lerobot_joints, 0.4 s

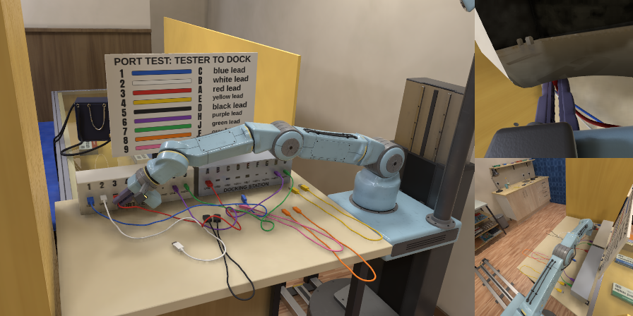R joints 0 71 -4 30 -26 37 97, 923 -58 55, 74 -22 -64, -66 0 -75, 5. Torso joints 429. Base. Camera 1057 973 599, -39 -84 -38, -91 41 5
{"j1.pos": 0.1, "j2.pos": 70.6, "j3.pos": -4.5, "j4.pos": 30.1, "j5.pos": -26.5, "j6.pos": 37.0, "j7.pos": 97.1, "grip.pos": 8, "t1.pos": 428.6, "forward.pos": 0.0, "left.pos": 0.0, "turn_left.pos": 0.0}

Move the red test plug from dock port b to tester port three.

{"j1.pos": 1.1, "j2.pos": 70.7, "j3.pos": -3.9, "j4.pos": 29.9, "j5.pos": -26.1, "j6.pos": 36.7, "j7.pos": 96.0, "grip.pos": 0, "t1.pos": 428.6, "forward.pos": 0.0, "left.pos": 0.0, "turn_left.pos": 0.0}
